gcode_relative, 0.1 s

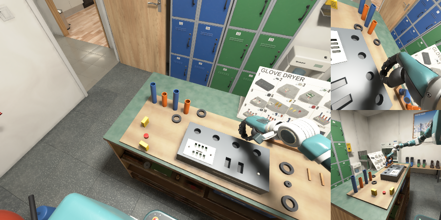R 550 -165 152, 1 0 -100, 79 61 0, 17, tips 15 30 124, 24 62 126, 6 63 125, -10 43 56, -22 41 51. Base. Camera 122 25 731, 56 25 -79, 40 -92 0

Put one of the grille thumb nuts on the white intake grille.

G91 G1 X-18.9 Y17.2 Z2.3 A0.4 B0.1 C5.9 S2.1
